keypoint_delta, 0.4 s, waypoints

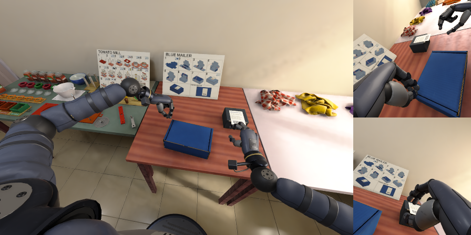R 252 476 354, -16 64 75, 23 -71 66, 27, tips 15 27 124, 24 68 125, 6 68 125, -10 40 66, -21 39 59. L -40 456 442, 20 97 -11, -86 12 -50, 0, tips 13 -41 123, 23 -50 125, 6 -50 126, -10 -41 60, -21 -40 54. Base. Camera 616, 0 73 69, 100 0 0

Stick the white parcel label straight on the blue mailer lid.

R526528510557484525549464517t500498500i500501500m500501500r500500500l500500500 L510506505490503509495502498t499498500i500501499m500502499r500500500l500500500 B500500500
